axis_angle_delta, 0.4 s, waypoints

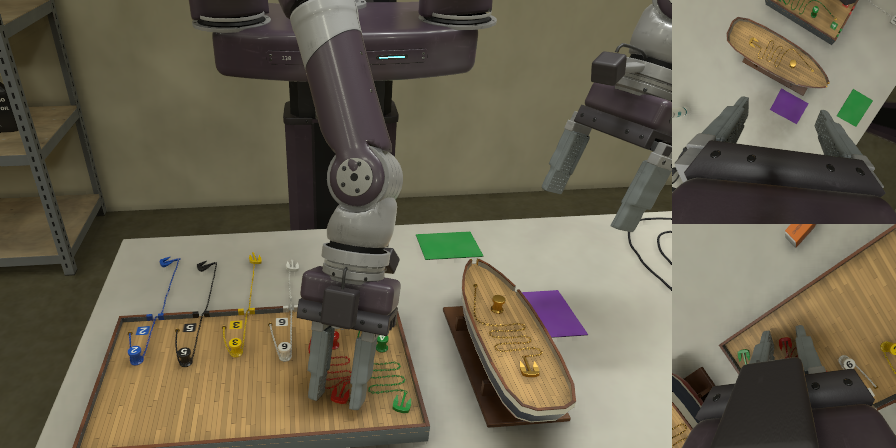R 633 -31 33, 43 -14 -89, -34 -94 -1, 34. L 501 256 182, 19 -33 -93, -92 -38 -5, 94. Camera 1048 -43 493, -85 2 -52, 3 100 0

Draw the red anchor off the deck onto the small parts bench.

right position: -0.1 0.0 -0.1; rotation: 0.38 0.92 -0.05 0.1; gripper: 1.2
left position: 0.0 0.0 0.0
